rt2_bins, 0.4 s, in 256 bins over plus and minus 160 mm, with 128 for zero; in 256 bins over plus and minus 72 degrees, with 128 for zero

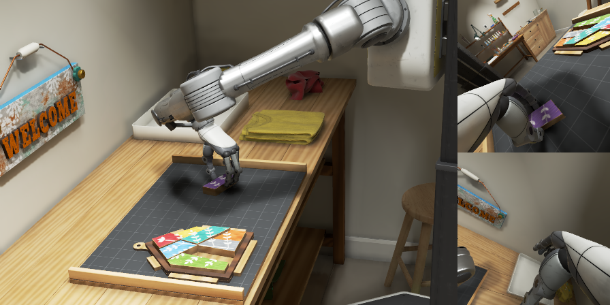R 587 61 500, 0 0 -100, 100 0 0, 104, tips 9 -10 133, 25 112 135, 7 113 135, -11 113 131. L 476 259 39, 1 0 -100, 99 -15 1, 36, tips 14 -22 134, 25 -74 136, 7 -74 136, -11 -43 71. Camera -434 1804 890, 46 -80 -40, -88 -47 -6

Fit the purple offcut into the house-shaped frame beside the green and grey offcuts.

0 128 128 128 128 128 128 0 128 128 128 128 128 128 128 128 128 128 128 128 128 129 144 128 128 129 208 128 121 127 127 132 127 128 132 127 128 128 124
